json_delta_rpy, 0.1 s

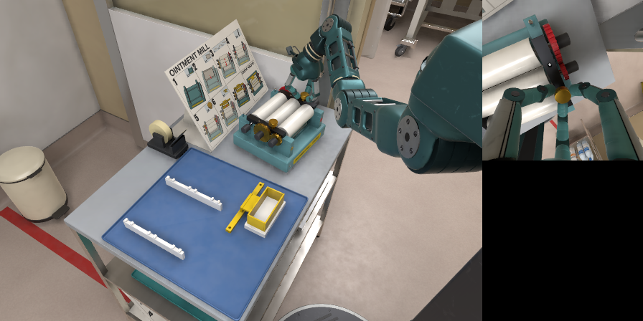R 644 -150 158, 9 -13 -99, -39 -92 9, 25, tips 0 -22 150, 18 11 151, -17 10 150. Base. Camera -151 412 825, 64 -27 -72, -39 -92 0

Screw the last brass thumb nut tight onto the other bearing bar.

{"arm": {"rotation": {"roll": -0.5, "pitch": 1.4, "yaw": 10.5}, "grip": 0.00, "thumb": {"thumb_x": 0.0, "thumb_y": 11.2, "thumb_z": -6.4}, "index": {"index_x": -13.8, "index_y": -7.9, "index_z": -9.9}, "middle": {"middle_x": 14.4, "middle_y": -8.6, "middle_z": -9.5}}}
